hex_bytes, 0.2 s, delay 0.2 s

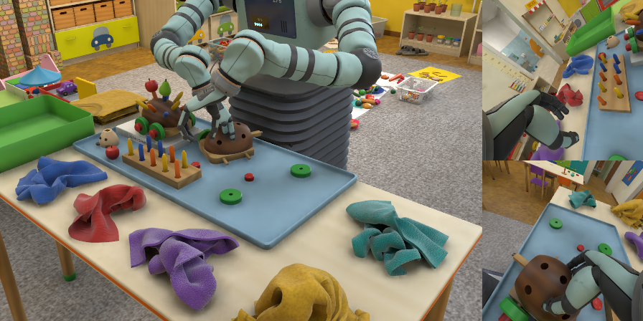R -45 537 1158, 12 89 44, 47 33 -81, 34, tips 13 6 104, 13 68 105, 5 38 53. L -90 441 933, 0 100 0, 99 0 16, 32, tips 13 -17 105, 20 -61 105, 5 -61 105. Base. Camera 609, 0 47 88, 100 1 0

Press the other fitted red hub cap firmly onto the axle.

8168087DA9577FF8759047F377E8007FA873802800800800800800800800800800995800800800800800800800800800800800800
